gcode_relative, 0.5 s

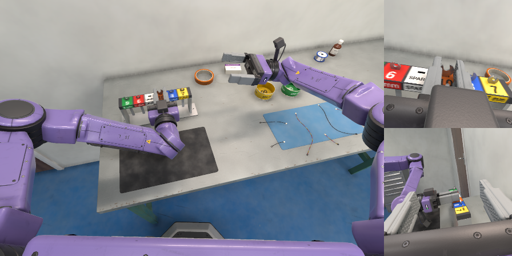R 601 -107 226, -13 98 16, 99 13 0, 94. L 577 123 133, 97 24 0, 24 -97 0, 22. Camera 121 1 601, 55 1 -83, 2 -100 0

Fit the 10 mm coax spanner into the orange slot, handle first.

T2 G91 G1 X0.3 Y0.5 Z-0.8 A0.0 B0.2 C-0.1 S35.8
